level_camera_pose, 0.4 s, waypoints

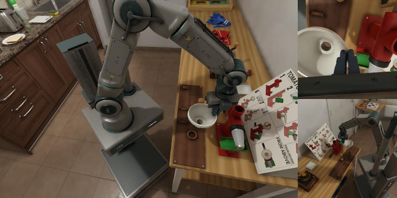R 245 562 378, 1 100 0, 100 -1 7, 4. Base. Camera 1571, -6 76 64, 100 8 0
R561640344501600500600499507004 B500500500

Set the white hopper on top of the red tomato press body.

R568616345501600500600499507000
